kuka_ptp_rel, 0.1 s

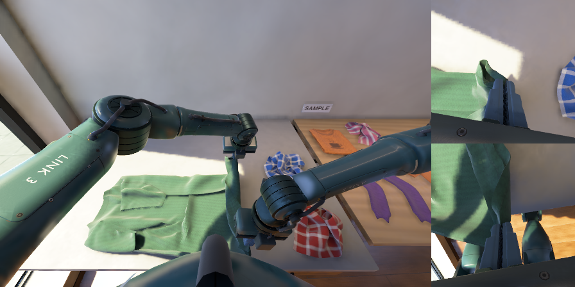R joints 91 36 -116 136 -110 64 103, 267 -87 937, 0 15 -99, 0 -99 -15, 2. L joints 90 -9 -116 58 82 -61 -106, 571 -81 937, 37 0 -93, 1 -100 0, 3. Torso joints 468. Base. Head 0 41. Camera 113 0 1404, 75 0 -66, 0 -100 0

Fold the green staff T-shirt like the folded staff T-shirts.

R: PTP_REL {A1 -0.04, A2 0.04, A3 -0.04, A4 0.02, A5 -0.08, A6 -0.01, A7 0.00}
R: GRIP(0.4)
L: PTP_REL {A1 0.02, A2 0.02, A3 -0.01, A4 0.09, A5 -0.03, A6 -0.01, A7 0.08}
L: GRIP(0.0)
